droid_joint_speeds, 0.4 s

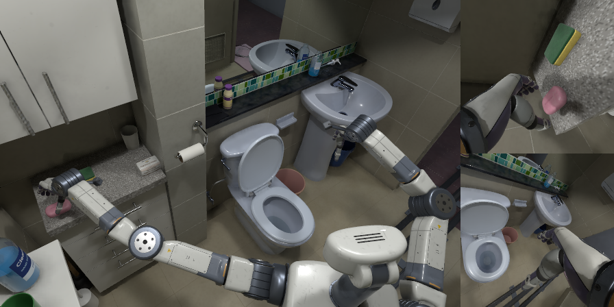R joints 113 10 -76 69 -107 95 -124, 625 4 196, 0 0 -100, 100 0 0, 96, tips 15 -12 123, 21 106 124, 4 106 125, -13 107 122, -28 104 102. L joints 23 97 -4 25 65 -59 -28, 180 994 67, -35 34 -87, -66 -75 -2, 76, tips 15 -1 125, 21 -92 126, 4 -92 125, -12 -93 122, -27 -91 109. Torso joints 462. Camera -265 275 988, 68 12 -72, 23 -97 5

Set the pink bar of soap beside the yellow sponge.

[0.00, 0.00, 0.00, 0.00, 0.00, 0.00, 0.00, 0.00, 0.000, 0.000, 0.000, 0.000, 0.000, 0.000, 0.000, 0.000, 0.000, 0.000, 0.000, 0.000, 0.000, 0.000, 0.000, 0.39, -0.13, -0.34, -0.02, -0.13, 0.10, 0.04, 0.21, 0.000, 0.000, 0.000, 0.000, 0.000, 0.000, 0.000, 0.000, 0.000, 0.000, 0.000, 0.000, 0.000, 0.000, 0.000, 0.000]
